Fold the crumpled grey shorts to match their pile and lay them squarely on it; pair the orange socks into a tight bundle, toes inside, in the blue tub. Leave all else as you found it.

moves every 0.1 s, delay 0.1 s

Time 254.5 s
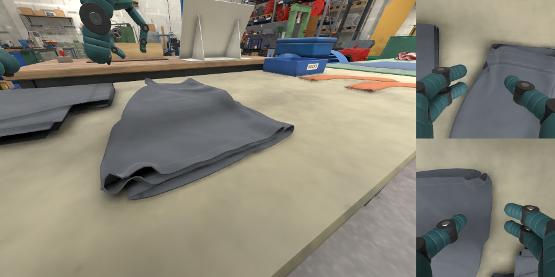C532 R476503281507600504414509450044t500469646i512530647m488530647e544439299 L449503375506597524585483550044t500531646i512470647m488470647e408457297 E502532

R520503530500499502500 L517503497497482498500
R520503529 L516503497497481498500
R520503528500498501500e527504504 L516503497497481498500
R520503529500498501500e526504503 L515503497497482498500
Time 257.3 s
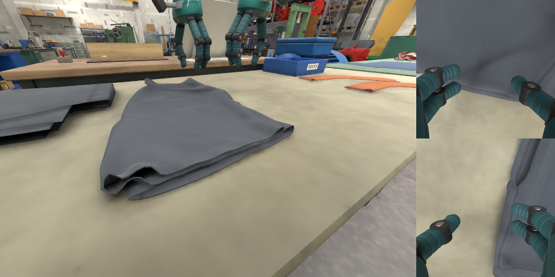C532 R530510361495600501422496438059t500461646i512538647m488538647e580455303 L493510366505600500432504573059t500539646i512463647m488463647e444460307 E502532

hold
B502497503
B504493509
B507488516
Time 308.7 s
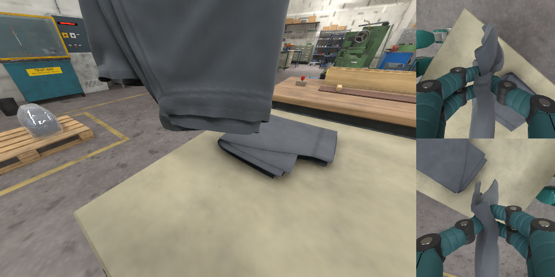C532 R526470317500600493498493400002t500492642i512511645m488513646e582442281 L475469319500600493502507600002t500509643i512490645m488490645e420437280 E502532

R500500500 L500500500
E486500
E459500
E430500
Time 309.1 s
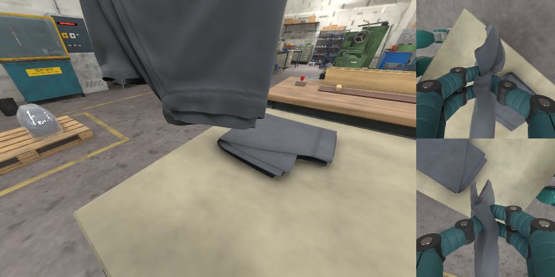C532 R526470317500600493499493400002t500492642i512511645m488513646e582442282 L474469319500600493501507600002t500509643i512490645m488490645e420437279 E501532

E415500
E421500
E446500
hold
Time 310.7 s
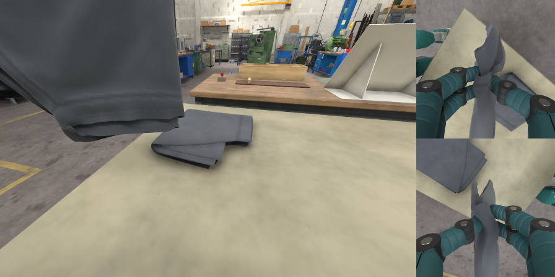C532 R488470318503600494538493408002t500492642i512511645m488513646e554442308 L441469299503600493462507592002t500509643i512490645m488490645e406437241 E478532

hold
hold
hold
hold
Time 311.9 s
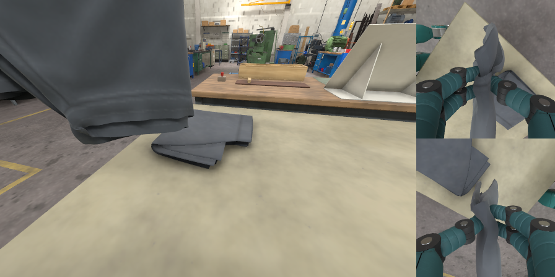C532 R491471322503600495539494408002t500492642i512511645m488513646e557439307 L445469300503600495457506590002t500509643i512490645m488490645e408433241 E478532

R516505521503499500500e517487496 L524505509502492499500
R518505522503499500500e515489497 L527505510502491499500
R518506523503499499500e511498500 L527506510502491499500
R518505523503499500500e512501501 L527505510502491499500m500520491
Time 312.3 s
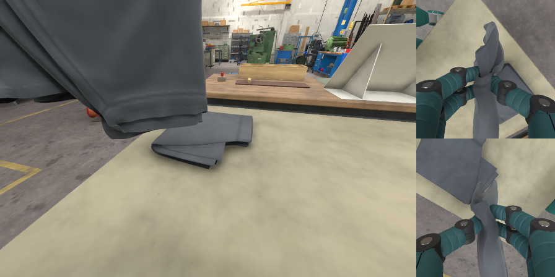C532 R498473331504600498540497409002t500492642i512511645m488513646e563434306 L455472304504600498447504585002t500509643i512490645m488490645e413431244 E478532

R518505523503499500500 L527505510502491499500
R518505522503498499500 L527505509503491499500m500520490
R518505522503498499500 L528505509503492499500m500520490
R517505522503499500500 L528505510502492499500
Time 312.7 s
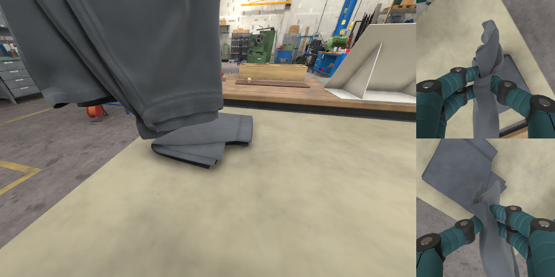C532 R505475340504600502542500409002t500492642i512511645m488513646e568436307 L466474308505600502436502577002t500509643i512490645m488490645e420431248 E478532

R516505521503499500500 L528505511502491499500
R517506521503499499500 L528505511502491499500
R517506521503499499500 L528505511502491499500
R516505521503498499500 L528506511502491499500
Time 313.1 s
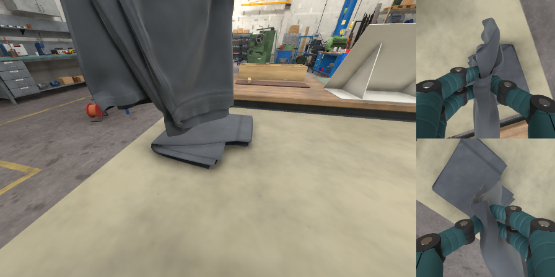C532 R513478350505600506544503410002t500492642i512511645m488513646e571438307 L479476313506600505427501568002t500509643i512490645m488490645e428431253 E478532

R516505521504498499500 L529506511503491499500
R516506521 L528505511503491499500
R516506521503499500500 L528505511502491498500
R516505521503499500500e505501500 L529505512502491498500
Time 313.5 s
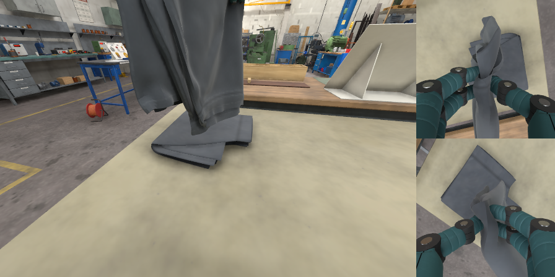C532 R520480359506599510546506411002t500492642i512511645m488513646e574440308 L491479318506599509419500558002t500509643i512490645m488490645e438432257 E478532

R516505520503499499500e504500500 L530505513502491498500
R515505519504499499500e503502500 L530505513502492499500
R516505519504498499500e503504501 L529506513502492499500
R516504519503498500500e502503501 L529504512503491498500
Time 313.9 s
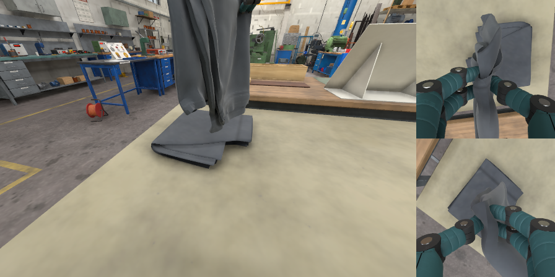C532 R527483368507599515548510413002t500492642i512511645m488513646e575441308 L503482324507599512412501547002t500509643i512490645m488490645e451434261 E478532

R516508520503499499500e501505502 L530507513502491498500
R514506520503499499500 L530505513502491498500
R515505519503499499500 L529505512502491498500
R512504514 L522503509502493499500
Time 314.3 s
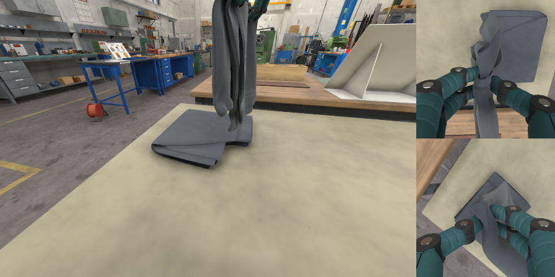C532 R533485376507598519550512414002t500492642i512510645m488513646e576443309 L516484330508599515406502535002t500509643i512490645m488490645e466437262 E478532

R508502509502500500500 L515502507502496499500
R505501507502499500500 L511501505501497499500
R505502507 L511502505501497499500
R505502507502500500500 L512502505501497500500
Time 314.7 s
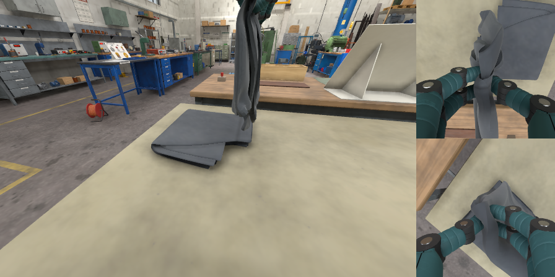C532 R537487381507597521551514415002t500492642i512510645m488513646e576444309 L523486333508598518404503528002t500509643i512491645m488490645e478441261 E478532

R505502506 L511501505501497500500
L507500502
R501500501
hold
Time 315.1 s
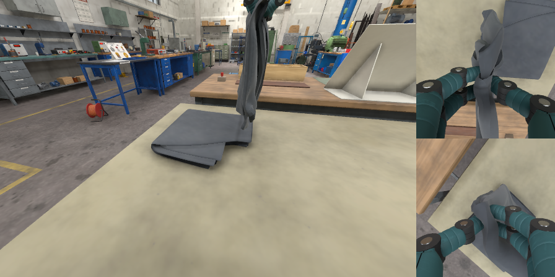C532 R539488384507597522551516415002t500492642i512510645m488513646e576445309 L528486335508598519403503524002t500509643i512491645m488490645e489445259 E478532

Rt500522488
hold
Ri500480490
Rt500522487m500478489
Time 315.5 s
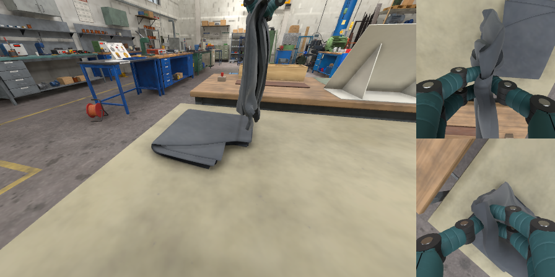C532 R539488384507597522551516415002t500492642i512510645m488513646e576445309 L528486335508598519403503524002t500509643i512491645m488490645e489445259 E478532

hold
hold
Rm500477489
hold
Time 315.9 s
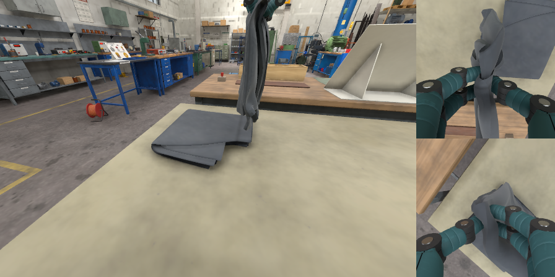C532 R539488384507597523551516415002t500492642i512510645m488513646e576445309 L528486335508598519403503524002t500509643i512491645m488490645e489445259 E478532

hold
hold
hold
hold
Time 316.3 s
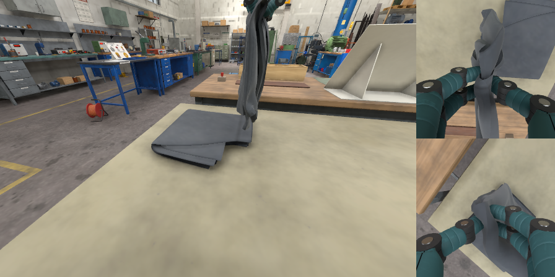C532 R539488384507597523551516415002t500492642i512510645m488513646e576445309 L528486335508598519403503524002t500509643i512491645m488490645e489445259 E478532

hold
hold
hold
hold
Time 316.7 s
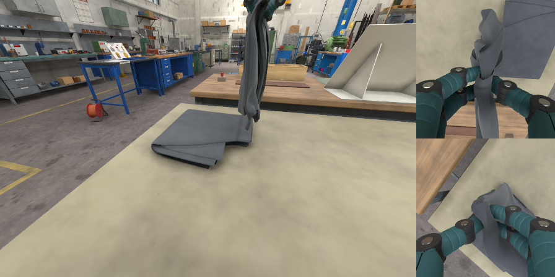C532 R539488384507597523551516415002t500492642i512510645m488513646e576445309 L528486335508598519403503524002t500509643i512491645m488490645e489445259 E478532

hold
hold
hold
hold
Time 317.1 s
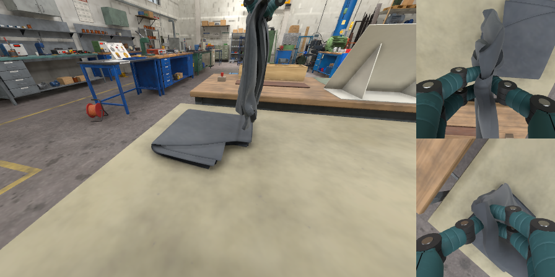C532 R539488384507597523551516415002t500492642i512510645m488513646e576445309 L528486335508598519403503524002t500509643i512491645m488490645e489445259 E478532

hold
hold
hold
hold
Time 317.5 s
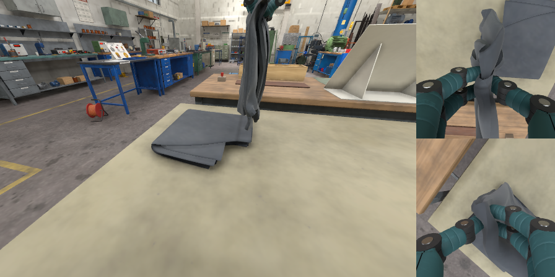C532 R539488384507597523551516415002t500492642i512510645m488513646e576445309 L528486335508598519403503524002t500509643i512491645m488490645e489445259 E478532

hold
hold
hold
hold
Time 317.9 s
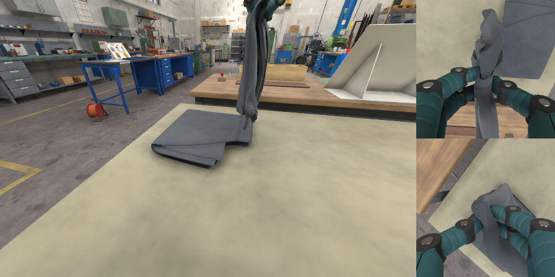C532 R539488384507597523551516415002t500492642i512510645m488513646e576445309 L528486335508598519403503524002t500509643i512491645m488490645e489445259 E478532

hold
hold
hold
hold
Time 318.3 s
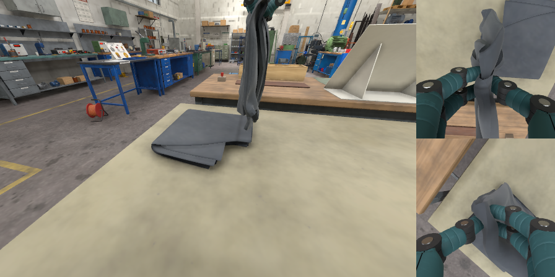C532 R539488384507597523551516415002t500492642i512510645m488513646e576445309 L528486335508598519403503524002t500509643i512491645m488490645e489445259 E478532

hold
hold
R505503499 L505503499501500499500
R510507498501501500500 L510507497502500499500
R513510498501502500500 L513509496
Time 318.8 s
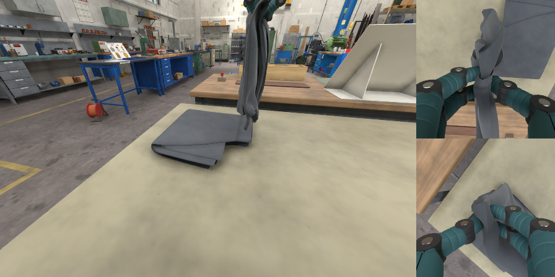C532 R540488383507597523551516415002t500492642i512510645m488513646e577445309 L528487335508598520403503524002t500509643i512491645m488490645e488445259 E478532

R513509497501502500500 L513509496502500499500
R513508496 L514509495503500499500
R511509497501501500500 L510509496
R501512500502501500500 L502511499
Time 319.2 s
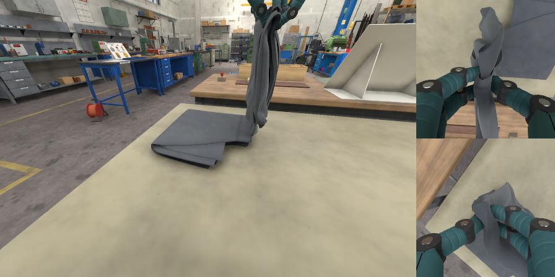C532 R545492382508597523549517415002t500492642i512510645m488513646e584447308 L534491334509597523403503524002t500509643i512491645m488490645e484444261 E478532

R492515503 L493514501
R486516504 L487516503
R485516504501500500500 L485516503
R486515504 L486515503
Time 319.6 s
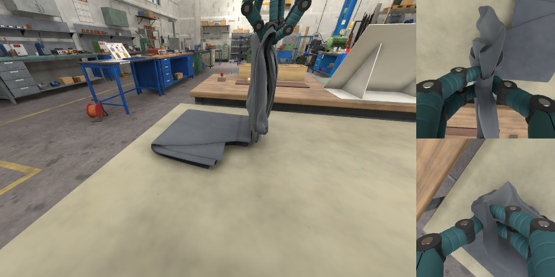C532 R543498383508597525549518415002t500492642i512510645m488513646e584449309 L532497334509597523403503524002t500510643i512491645m488490645e479446262 E478532

R487516503501500499500 L487515502
R486516504502500499500 L487516502
R485516504 L486515503
R486516504501500500500 L486515503499499500500
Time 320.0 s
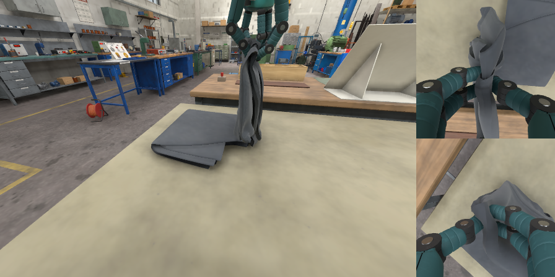C532 R538505384509596526549519415002t500492642i512510645m488513646e580453311 L526504335509597523403503524002t500510643i512491645m488490645e472448264 E478532

R486516504501499500500 L486515503
R487515504 L487515502
R488513504502500499500 L487513502
R487512503 L487512502500500500500
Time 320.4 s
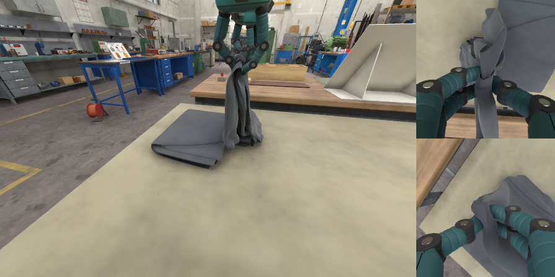C532 R532511385509596527550519416002t500492642i512510645m488513646e575456312 L520510337509597523403503524002t500510643i512491645m488490645e468451266 E478532

R488512503e488503502 L488512502
R488513503501500500500e488503501 L489512502
R488512503 L488512502
R488511504502500500500 L488511502
